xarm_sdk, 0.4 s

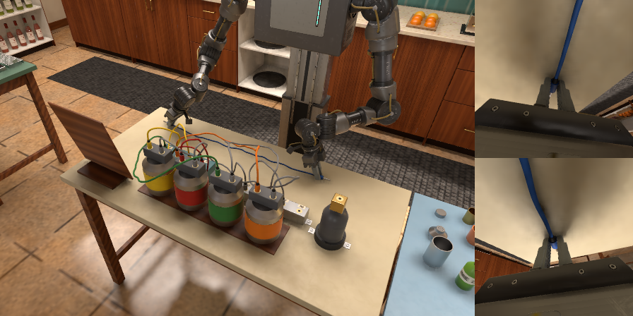R 311 -518 15, -4 -52 -85, 100 -8 0, 14. L 314 228 15, -1 36 -93, -100 -1 0, 14. Base. Camera 1361 451 935, -67 -38 -63, -50 87 0
right.set_servo_cartesian([311.1, -517.8, 15.5, 180.0, 31.8, 85.5])
right.set_gripper_position(109)
left.set_servo_cartesian([313.9, 228.2, 14.8, 179.9, 21.2, -89.2])
left.set_gripper_position(111)
base.move(0.0, 0.0, 0.0)

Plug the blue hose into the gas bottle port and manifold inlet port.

right.set_servo_cartesian([313.4, -509.8, 30.8, 179.1, 30.4, 85.6])
right.set_gripper_position(4)
left.set_servo_cartesian([317.5, 233.0, 28.6, 183.7, 18.6, -87.5])
left.set_gripper_position(0)
base.move(0.1, 0.0, 0.0)
